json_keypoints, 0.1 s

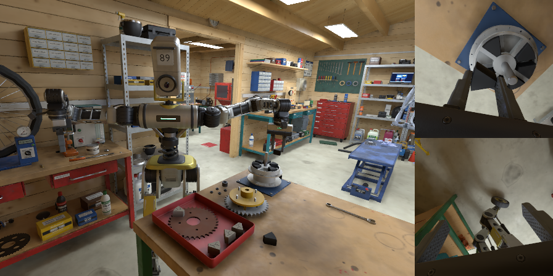R 243 -443 212, 1 0 -100, -86 -50 0, 110. L 222 527 191, 0 0 -100, -46 -89 0, 35. Base. Camera 1182 96 500, -96 9 -26, 9 100 3
{"right": {"points": [242.1, -442.1, 331.9, 298.8, -409.9, 212.1, 186.7, -475.3, 211.7]}, "left": {"points": [221.6, 527.2, 311.4, 209.3, 503.0, 191.3, 234.6, 551.7, 191.4]}, "base": [0.0, 0.0, 0.000]}

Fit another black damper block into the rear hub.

{"right": {"points": [242.1, -442.0, 332.0, 298.8, -409.7, 212.2, 186.7, -475.2, 211.8]}, "left": {"points": [219.9, 527.4, 275.9, 209.4, 507.4, 155.9, 230.7, 547.7, 156.0]}}
